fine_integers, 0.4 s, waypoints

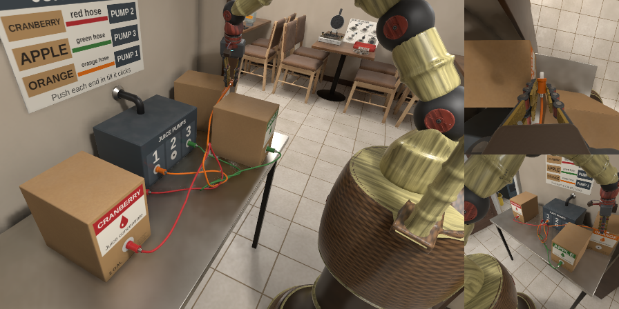R 784 -110 249, 9 -17 -98, -86 -50 1, 19. Base. Camera 36 769 686, 51 -64 -58, -74 -67 9
78439,-11018,24877,26242,-15068,2570,1860,0,0,0

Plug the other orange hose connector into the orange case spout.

78624,-12040,24824,26363,-14798,2694,0,5,2,-2
